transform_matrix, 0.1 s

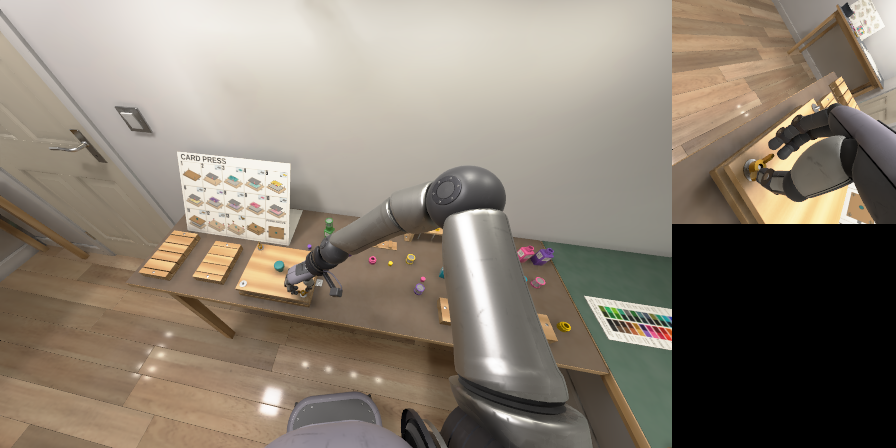R 418 66 889, 1 1 -100, 2 100 1, 19, tips 13 23 104, 20 55 105, 5 55 105, -8 34 55. Base. Head -5 49. Camera 129 -8 1493, 66 -6 -75, -9 -100 0
matrix: -1.000 0.021 0.011 0.418 0.021 1.000 0.006 0.066 -0.011 0.006 -1.000 0.889; gripper: 0.019; thumb: 0.013 0.023 0.104; index: 0.020 0.055 0.105; middle: 0.005 0.055 0.105; ring: -0.008 0.034 0.055
base: 0.000 0.000 0.000
head: -0.088 0.850

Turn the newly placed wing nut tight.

matrix: -0.765 -0.643 -0.002 0.417 -0.643 0.765 0.001 0.062 0.001 0.002 -1.000 0.889; gripper: 0.015; thumb: 0.013 0.026 0.104; index: 0.020 0.053 0.105; middle: 0.005 0.053 0.105
